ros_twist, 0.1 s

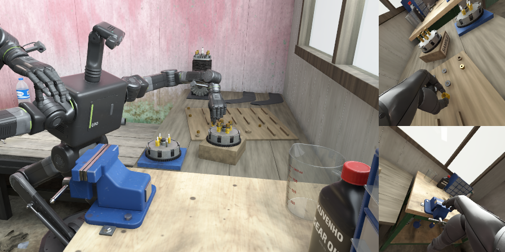R 329 -376 303, 35 0 -94, 94 1 35, 96, tips 15 -12 123, 21 106 124, 4 106 125, -13 107 122, -28 104 102. L 456 400 42, 0 0 -100, -67 74 0, 3, tips 15 -32 124, 16 -58 125, 6 -44 70, -10 -40 62, -21 -40 56. Base. Camera 1056 -906 541, -46 82 -34, 87 50 2

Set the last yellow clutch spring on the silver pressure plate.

right_twist: {linear: {x: 0.000, y: 0.000, z: 0.000}, angular: {x: 0.00, y: 0.00, z: 0.00}}
right_gripper: {position: 0.096}
right_thumb: {thumb_x: 0.000, thumb_y: 0.000, thumb_z: 0.000}
right_index: {index_x: 0.000, index_y: 0.000, index_z: 0.000}
right_middle: {middle_x: 0.000, middle_y: 0.000, middle_z: 0.000}
right_ring: {ring_x: 0.000, ring_y: 0.000, ring_z: 0.000}
right_little: {little_x: 0.000, little_y: 0.000, little_z: 0.000}
left_twist: {linear: {x: 0.001, y: -0.146, z: 0.064}, angular: {x: 0.00, y: -0.02, z: -0.43}}
left_gripper: {position: 0.000}
left_thumb: {thumb_x: 0.000, thumb_y: 0.000, thumb_z: 0.000}
left_index: {index_x: 0.000, index_y: 0.000, index_z: 0.000}
left_middle: {middle_x: 0.000, middle_y: 0.000, middle_z: 0.000}
left_ring: {ring_x: 0.000, ring_y: 0.000, ring_z: 0.000}
left_little: {little_x: 0.000, little_y: 0.000, little_z: 0.000}
cmd_vel: {linear: {x: 0.000, y: 0.000}, angular: {z: 0.00}}
